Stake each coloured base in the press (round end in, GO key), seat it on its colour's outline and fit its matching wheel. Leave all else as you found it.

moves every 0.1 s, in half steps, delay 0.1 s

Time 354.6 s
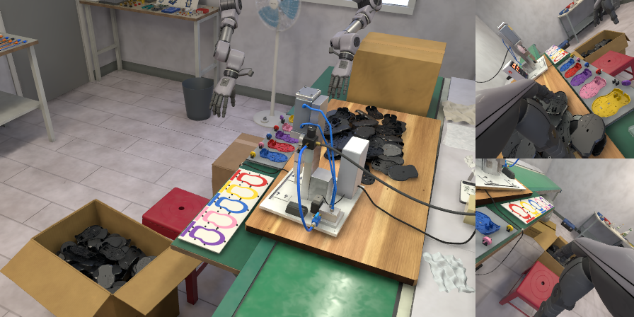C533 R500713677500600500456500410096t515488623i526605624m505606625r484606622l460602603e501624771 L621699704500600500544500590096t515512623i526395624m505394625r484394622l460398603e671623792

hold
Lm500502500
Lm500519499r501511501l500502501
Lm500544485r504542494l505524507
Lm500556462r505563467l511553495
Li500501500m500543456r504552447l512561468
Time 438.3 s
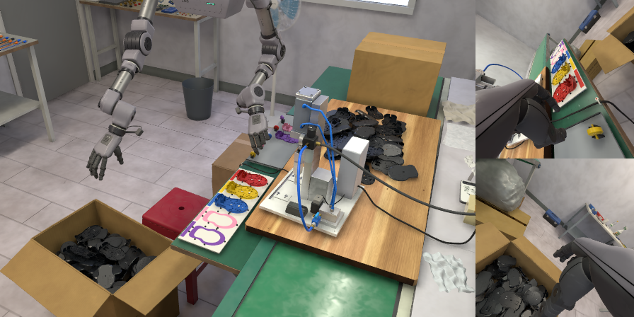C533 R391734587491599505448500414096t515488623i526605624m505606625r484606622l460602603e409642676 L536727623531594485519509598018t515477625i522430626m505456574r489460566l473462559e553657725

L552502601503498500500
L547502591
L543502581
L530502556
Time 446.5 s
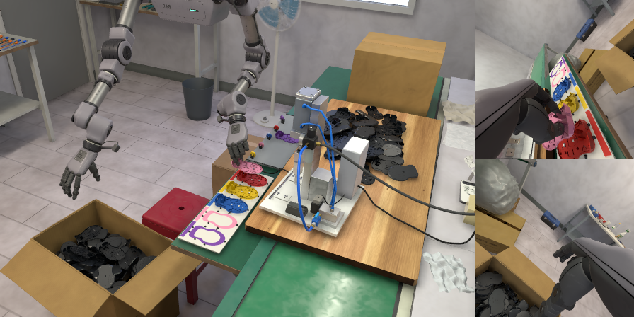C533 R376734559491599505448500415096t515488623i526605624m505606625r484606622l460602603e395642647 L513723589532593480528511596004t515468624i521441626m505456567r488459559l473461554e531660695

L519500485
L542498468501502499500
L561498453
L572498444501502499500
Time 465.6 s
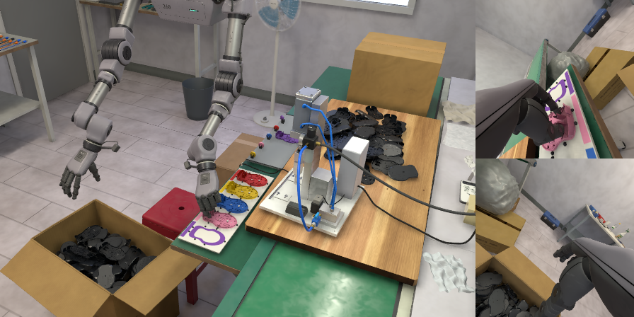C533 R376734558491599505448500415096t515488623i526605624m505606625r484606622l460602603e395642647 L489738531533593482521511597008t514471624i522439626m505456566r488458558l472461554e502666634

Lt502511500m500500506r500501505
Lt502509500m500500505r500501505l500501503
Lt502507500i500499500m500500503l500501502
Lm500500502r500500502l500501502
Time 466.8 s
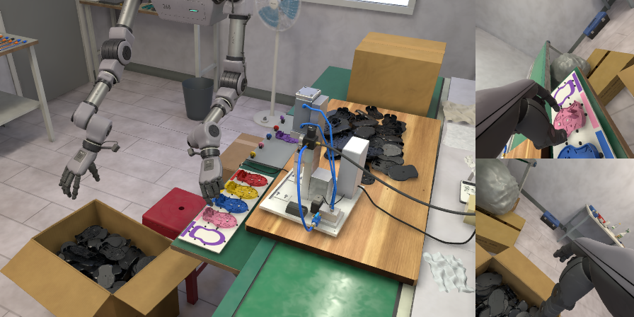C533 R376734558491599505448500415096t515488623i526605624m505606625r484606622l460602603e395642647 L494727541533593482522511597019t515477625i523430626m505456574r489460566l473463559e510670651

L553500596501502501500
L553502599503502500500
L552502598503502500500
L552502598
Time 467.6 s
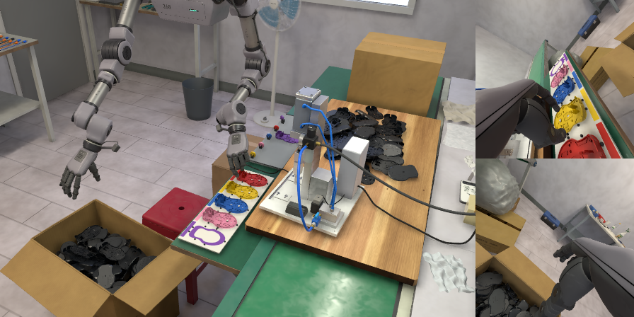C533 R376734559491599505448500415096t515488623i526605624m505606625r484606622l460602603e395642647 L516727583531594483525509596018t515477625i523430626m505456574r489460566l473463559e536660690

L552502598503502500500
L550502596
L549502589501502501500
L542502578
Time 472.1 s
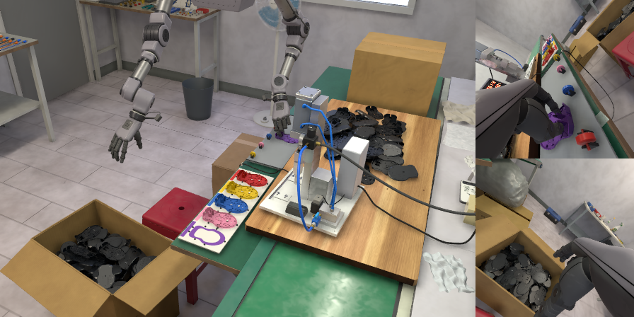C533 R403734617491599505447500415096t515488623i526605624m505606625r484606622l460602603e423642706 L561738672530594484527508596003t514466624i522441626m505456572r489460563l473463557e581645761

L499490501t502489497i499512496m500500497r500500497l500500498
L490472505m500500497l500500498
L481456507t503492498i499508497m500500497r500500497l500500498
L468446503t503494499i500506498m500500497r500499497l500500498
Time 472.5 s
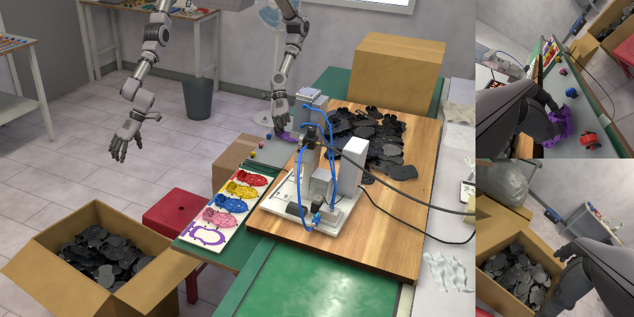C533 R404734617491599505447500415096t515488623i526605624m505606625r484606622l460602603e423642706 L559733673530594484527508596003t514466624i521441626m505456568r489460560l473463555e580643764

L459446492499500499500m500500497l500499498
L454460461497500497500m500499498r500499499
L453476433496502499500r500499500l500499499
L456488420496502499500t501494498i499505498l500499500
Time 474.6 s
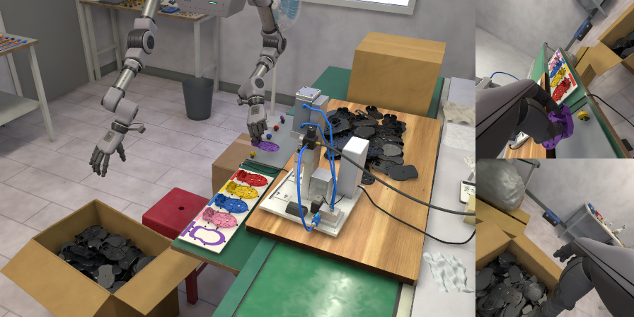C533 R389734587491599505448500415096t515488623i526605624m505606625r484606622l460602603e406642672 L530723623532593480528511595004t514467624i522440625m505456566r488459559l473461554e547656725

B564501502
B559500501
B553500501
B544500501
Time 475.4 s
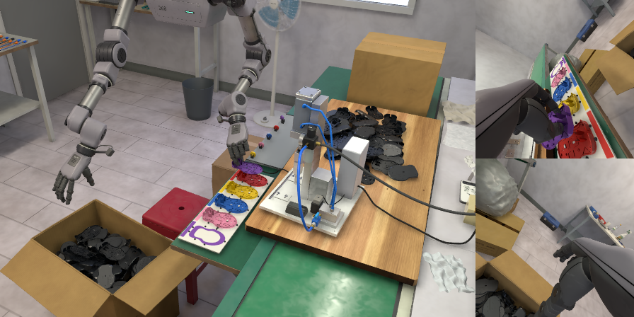C533 R372734550491599505448500414096t515488623i526605624m505606625r484606622l460602603e391642639 L513723588532593480528511595004t514467624i522440625m505456566r488459559l473461554e531656692

hold
hold
hold
hold
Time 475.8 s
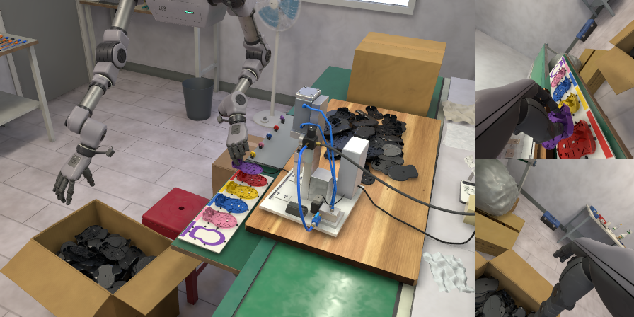C533 R373734551491599505448500414096t515488623i526605624m505606625r484606622l460602603e391642639 L513723588532593480528511595004t514467624i522440625m505456566r488459559l473461554e532656693

hold
L508500494
L521500486
L542500471501502499500
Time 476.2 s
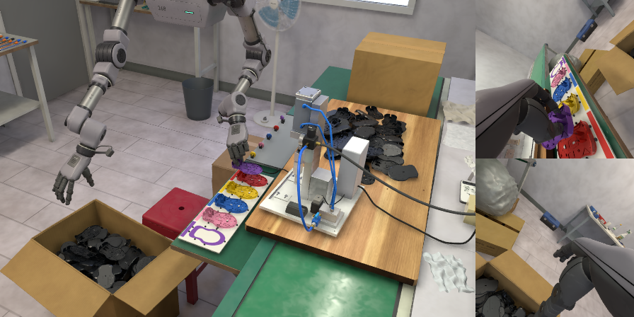C533 R372734551491599505448500414096t515488623i526605624m505606625r484606622l460602603e391642639 L514723587531593480528511595004t514467624i522440625m505456566r488459559l473461554e534656691

L563500457501504499500
L575498446501504499500
L577498448501502499500
L571502454501502499500i499506498
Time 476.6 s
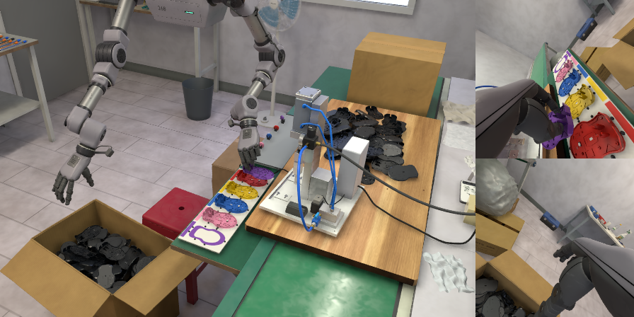C533 R373734550491599505448500414096t515488623i526605624m505606625r484606622l460602603e391642639 L528723578532593480530510595004t514467624i522440625m505456566r488459559l473461554e553652678

L564506458t502493498i499507498
L559510464l500500499
L551510468r500500499
L537506477m500500499
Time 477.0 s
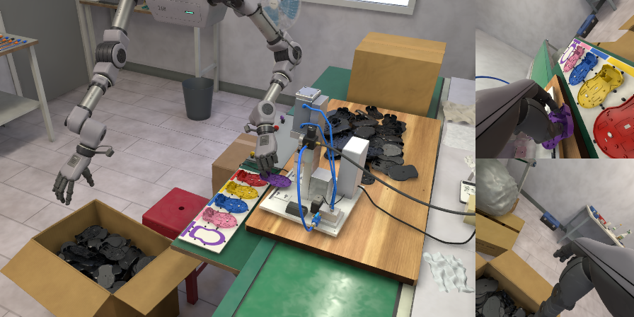C533 R373734550491599505448500414096t515488623i526605624m505606625r484606622l460602603e391642639 L541725569532593481531509595004t515467624i522440626m505456566r488459559l473461553e563646668

L522504487t502495499i500506498
Lm500501500r500500501
Lm500500501l500500501
Lt501494499
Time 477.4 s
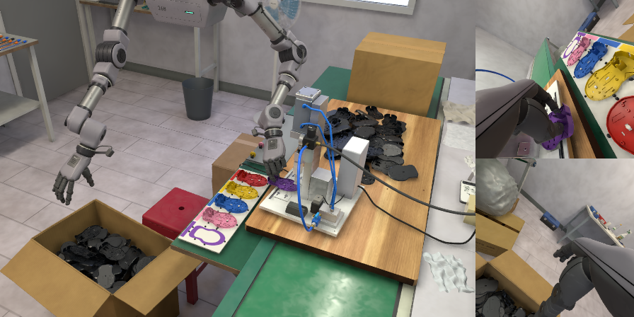C533 R373734551491599505448500414096t515488623i526605624m505606625r484606622l460602603e391642639 L546725567532593481531509595004t515467624i522441625m505456566r488459559l473461553e565645666

hold
L501500499
L507500495
L512502492499502499500
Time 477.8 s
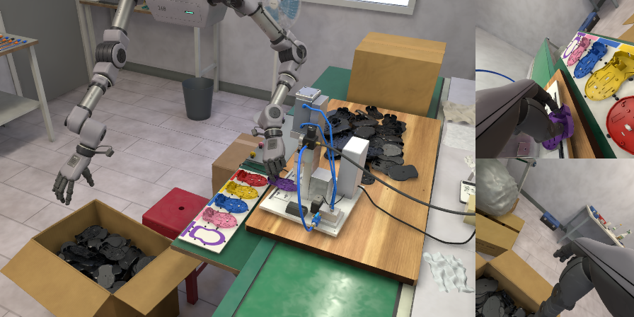C533 R373734551491599505448500414096t515488623i526605624m505606625r484606622l460602603e391642639 L546725567532593480531509595004t515467625i522441625m505456567r488459559l473461554e565645666

L518504489
L518504489500502500500
L514504491
L510504492
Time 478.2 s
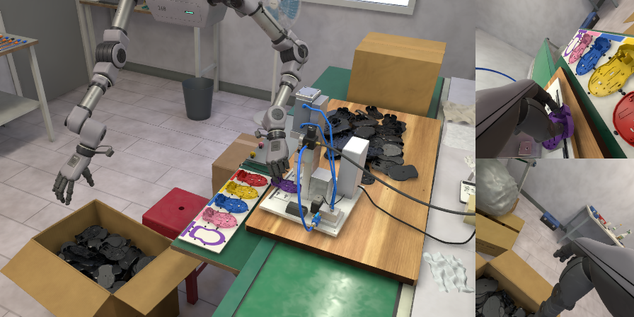C533 R373734550491599505448500414096t515488623i526605624m505606625r484606622l460602603e391642639 L549726565532592480532510594004t515467625i522441625m505456567r488459559l473461554e567644663

hold
hold
hold
Lt501495499i500504499
Lt500498500i500501500
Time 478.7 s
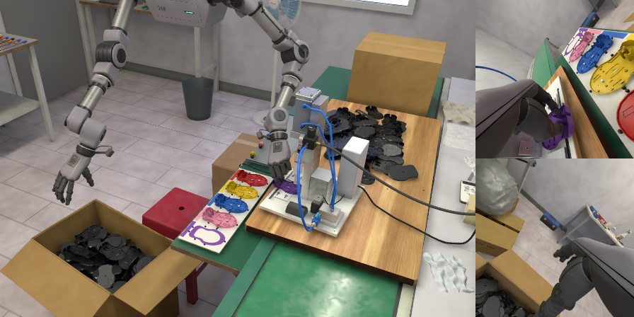C533 R373734551491599505448500414096t515488623i526605624m505606625r484606622l460602603e391642639 L550727564532592480532510594004t515467625i522441625m505456567r488459559l473461554e567644663

Lt500501500i500499500
hold
Lt500501500i500499500
Lt500501500i500499500
Lt500503500i500497500
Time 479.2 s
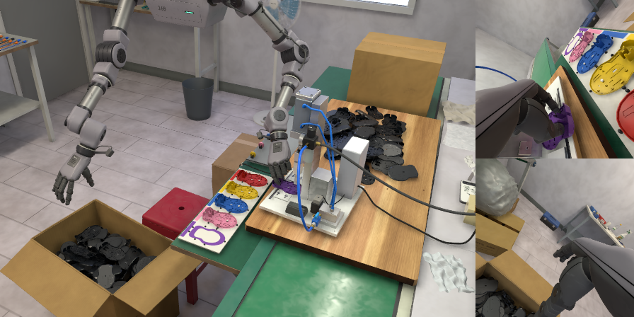C533 R373734550491599505448500414096t515488623i526605624m505606625r484606622l460602603e391642639 L550727564532592480532510594006t515469625i522439626m505456567r488459559l473461554e567644663

Lt500506500i500495500m500500502r500501502l500501502
Lm500501505r500501504l500501503
Lt500503500m500500505r500501505l500501504
Lm500500505r500500504l500500503
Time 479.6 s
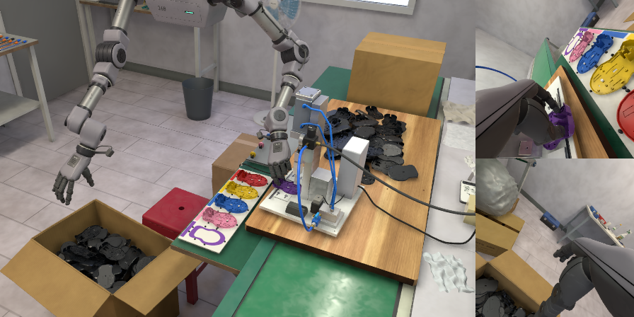C533 R373734550491599505448500414096t515488623i526605624m505606625r484606622l460602603e391642639 L550727564532592480532510594013t514474625i522434626m505456570r489460562l473462556e567644663

Lt501500499m500500503r500500503l500500502
Ll500500502
L500494500
L500488500m500500501
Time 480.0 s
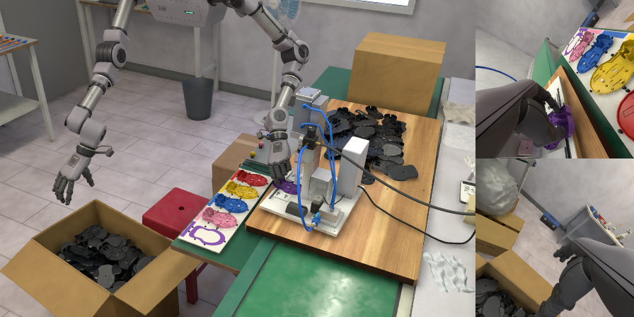C533 R373734550491599505448500414096t515488623i526605624m505606625r484606622l460602603e391642639 L550726564532592480532510594014t515474624i522434626m505456574r489460566l473462559e567644663

L497474506
L491464513501502501500
L480464525503502503500
L473474533504500504500
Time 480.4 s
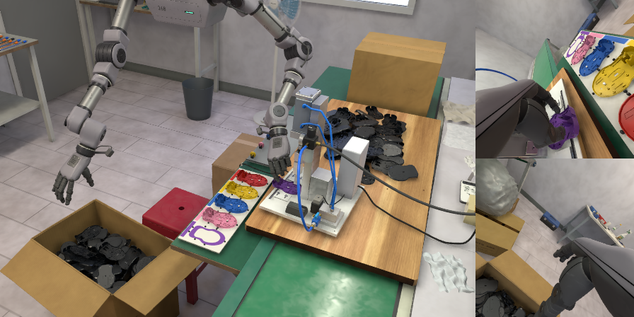C533 R373734550491599505448500414096t515488623i526605624m505606625r484606622l460602603e391642639 L549721566531593480533509594014t515474624i522434626m505456574r489460566l473462560e572638663

L475486528
L484492518503500503500
L493496507500500503500
hold
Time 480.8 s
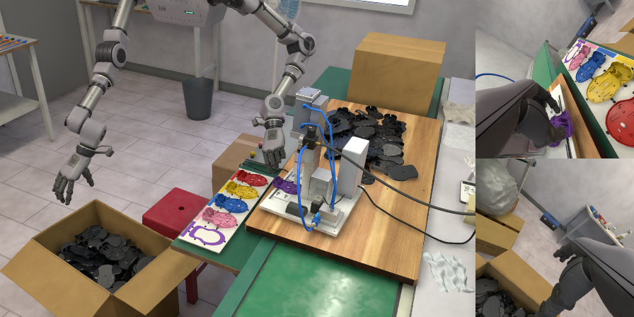C533 R372734551491599505448500414096t515488623i526605624m505606625r484606622l460602603e391642639 L544718571529594482532508594014t515474624i522434626m505456574r489460566l473462560e573637666

hold
hold
Li500499500
Lt514496501i501487501m500500505r500501502
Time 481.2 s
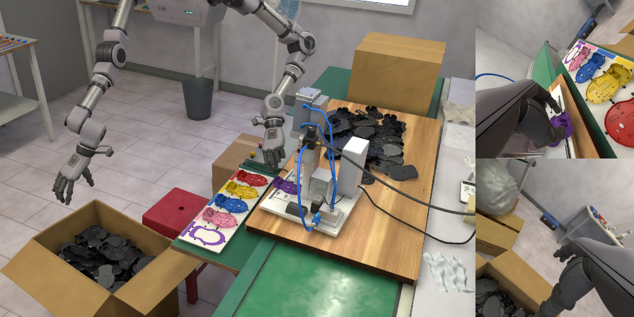C533 R373734550491599505448500414096t515488623i526605624m505606625r484606622l460602603e391642639 L544718571529594482532508594014t515474624i522433626m505456574r489460566l473462560e573637666

Lt539476492i504463497m500489532r500501516l500501506
Lt550456477i506440484m500446551r499475548l499493528
Lt537442461i506443476m500402530r494423547l492456544
Lt503441457i504462477m500401496r492402519l484420522
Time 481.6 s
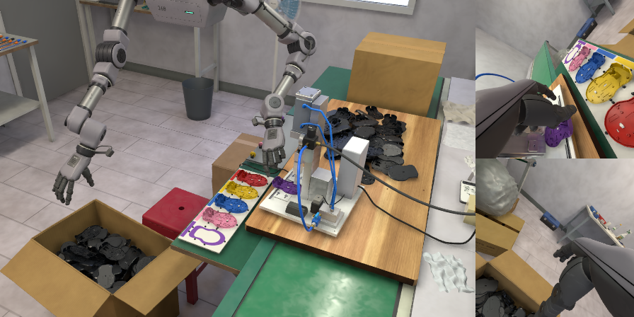C533 R373734550491599505448500414096t515488623i526605624m505606625r484606622l460602603e391642639 L544718571529594482532508594027t568436605i528377614m505409627r488439613l472456589e573637666

Lt488461470i502482485r493421489l485427502
Lt491485489i501495496m500488491l491458485
Lt494498501i500503503m500506505r499488490
L500500500t495507510i499512511m500555521r502521513l501503502
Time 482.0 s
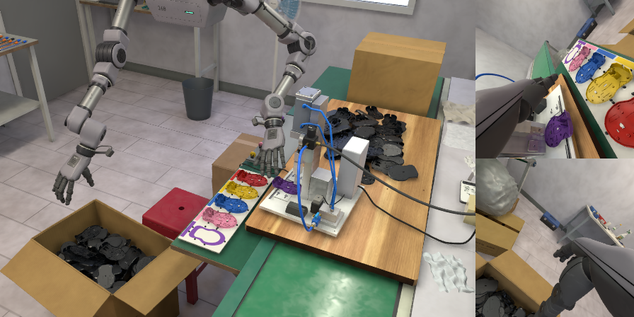C533 R373734550491599505448500414096t515488623i526605624m505606625r484606622l460602603e391642639 L544718571529594482532508594027t560400577i530361602m505355610r480360602l457383591e573637666

Lt488513514i497522517m500597495r507577512l509542514
Lt480519515i498519513m500596455r509602476l516576493
Lt480516509m500556439r506577442l514572462
Li499510505m500514457l507540453
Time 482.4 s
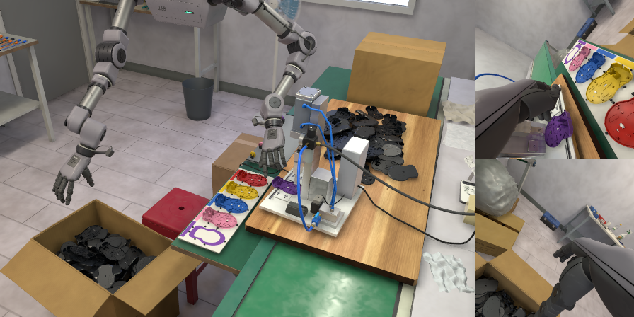C533 R373734550491599505448500414096t515488623i526605624m505606625r484606622l460602603e391642639 L544718571529594482532508594000t541416593i527383618m505460580r489461587l472456587e573637666

Lt493505501l501509471
Lt497503501m500500495r500499493
Ll500500495
L506502503499496501500
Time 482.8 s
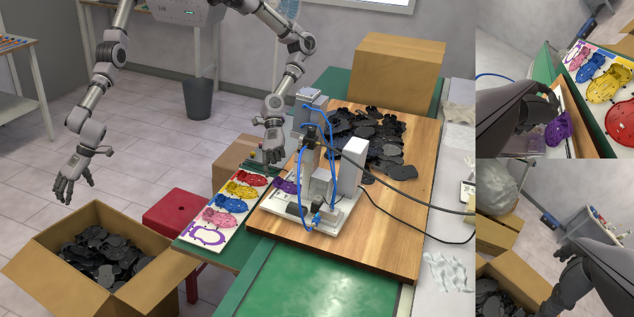C533 R373734550491599505448500414096t515488623i526605624m505606625r484606622l460602603e391642639 L544718571529594482532508594000t533421594i526389621m505460564r489463559l473464558e573637666

L513504509495492503500
L526508518490482508500
L537510528486474512500
L543512533484472512500
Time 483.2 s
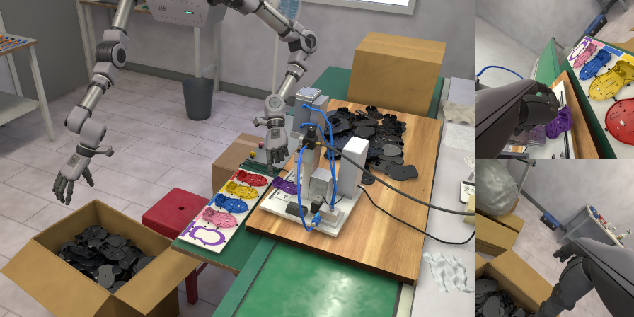C533 R373734550491599505448500414096t515488623i526605624m505606625r484606622l460602603e391642639 L549719574527594479520516597000t533422594i526390621m505460564r489463559l473464554e575634668

L544514534482470514500
L544514532482468514500
L544514532482468514500
L544514532482468514500
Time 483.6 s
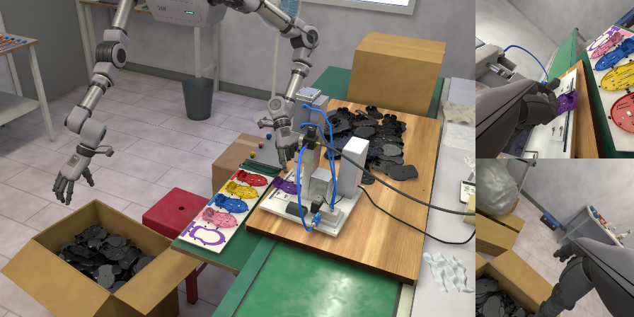C533 R373734550491599505448500414096t515488623i526605624m505606625r484606622l460602603e391642639 L559722581523593472496529596000t533422594i526390621m505460564r489463559l473464554e576631672

L546514533482468514500
L544514532482470514500
L543514530482470514500
L544516523484470512500
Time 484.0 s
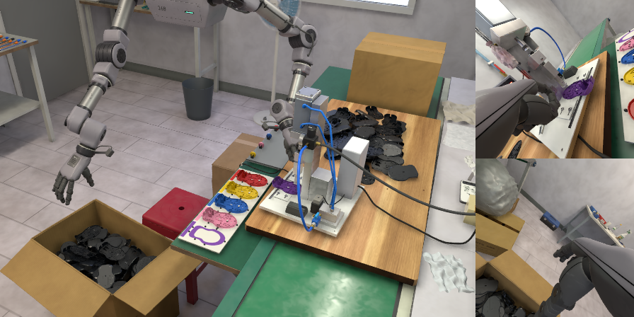C533 R373734550491599505448500414096t515488623i526605624m505606625r484606622l460602603e391642639 L568725588521591465471540587000t533422594i526390621m505460564r489463559l473464554e574632676

L547518507484472509500
L553522477485472502500
L555528447486474495500
L553530432487476494500
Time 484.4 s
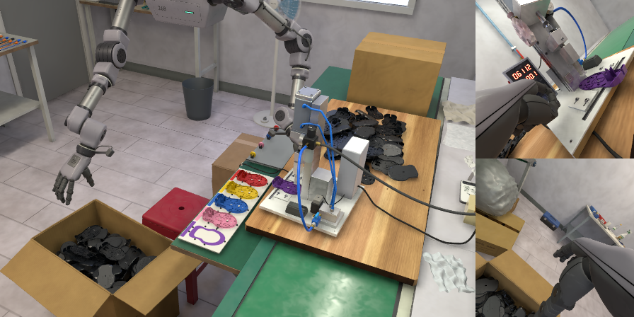C533 R373734551491599505448500414096t515488623i526605624m505606625r484606622l460602603e391642639 L579729584526587459454549574000t533422594i526390621m505460564r489463559l473464554e569639673

L553528432488478492500
L550518448493484493500
L541508464
L531502477
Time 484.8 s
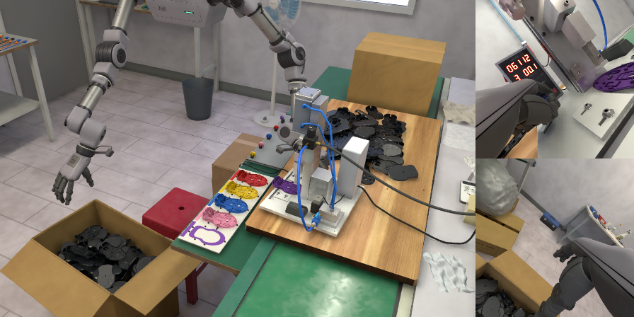C533 R372734550491599505448500414096t515488623i526605624m505606625r484606622l460602603e391642639 L590734573534584457448555566000t533422594i526390621m505460564r489463559l473464554e563647663

L521500486
L510500495
L503500500500498500500
L488498508501498501500
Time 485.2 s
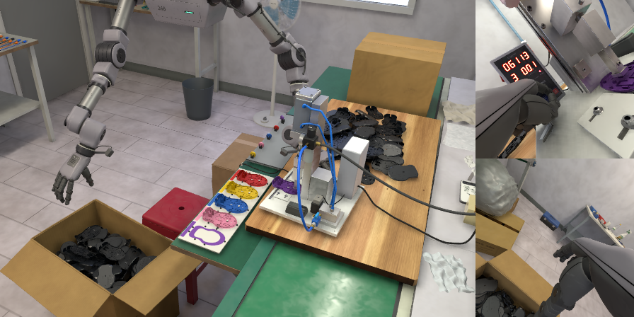C533 R372734551491599505448500414096t515488623i526605624m505606625r484606622l460602603e391642639 L592733571535583457448555565000t533422594i526391622m505460564r489463559l473464554e564647661

L467496522503502503500i500498499
L444484541510508507500
L429472552518514510500
L425464556521518513500
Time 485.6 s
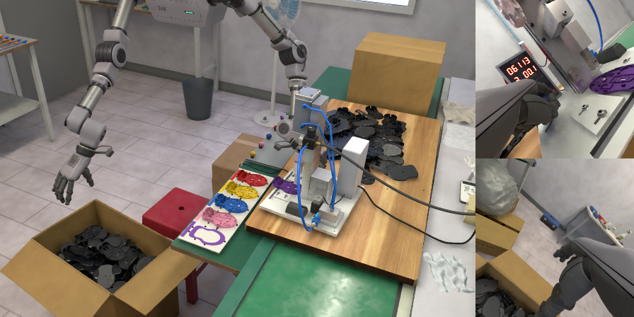C533 R372734551491599505448500414096t515488623i526605624m505606625r484606622l460602603e391642639 L581730579529588462449548572000t533422594i526390621m505460564r489463559l473464554e567642670

L424460558522520514500
L425460556523520516500
L428462553522520514500
L445472540518516510500
